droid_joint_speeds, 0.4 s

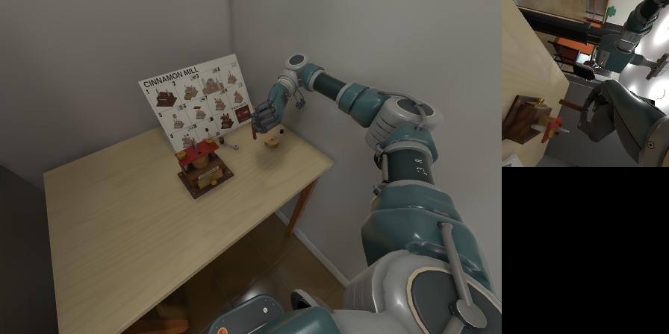R joints 84 54 -85 64 155 -107 -168, 528 -208 211, 17 87 -46, -98 21 4, 0, tips 18 35 106, 19 56 108, 7 44 67, -10 41 59, -22 40 54. Torso joints 676. Base. Camera 124 -35 552, 59 -25 -77, -40 -92 0

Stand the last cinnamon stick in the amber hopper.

[-0.24, -0.01, 0.40, 0.06, -0.06, 0.05, 0.10, 1.00, 0.000, 0.000, 0.000, 0.000, 0.000, 0.000, 0.000, 0.000, 0.000, 0.000, 0.000, 0.000, 0.000, 0.000, 0.000, -0.002, 0.000, 0.000, 0.000]
